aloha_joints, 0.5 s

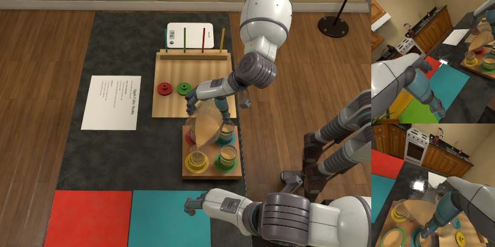R joints 117 -1 -106 88 73 -79 108, 657 271 208, 1 8 -100, 97 -23 -1, 104, tips 21 -10 153, 30 115 155, 6 113 155. L joints -5 100 19 89 111 -62 -18, 598 639 296, -1 -1 -100, -95 32 0, 119, tips 21 14 152, 30 -130 154, 6 -130 154. Torso joints 566. Base. Camera 660 901 1125, 6 -54 -84, -99 -12 1
[-0.080, 1.738, 0.329, 1.562, 1.929, -1.075, -0.312, 1.00, 0.021, 0.014, 0.152, 0.030, -0.130, 0.154, 0.006, -0.130, 0.154, 2.044, -0.026, -1.853, 1.539, 1.279, -1.373, 1.882, 0.87, 0.021, -0.010, 0.153, 0.030, 0.115, 0.155, 0.006, 0.113, 0.155, 0.566, 0.000, 0.000, 0.000]

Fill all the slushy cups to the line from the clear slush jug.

[-0.086, 1.740, 0.328, 1.562, 1.931, -1.071, -0.313, 1.00, 0.021, 0.014, 0.152, 0.030, -0.130, 0.154, 0.006, -0.130, 0.154, 2.011, -0.028, -1.823, 1.525, 1.256, -1.414, 1.857, 0.75, 0.023, 0.020, 0.157, 0.030, 0.087, 0.155, 0.006, 0.104, 0.155, 0.567, 0.000, 0.000, 0.000]
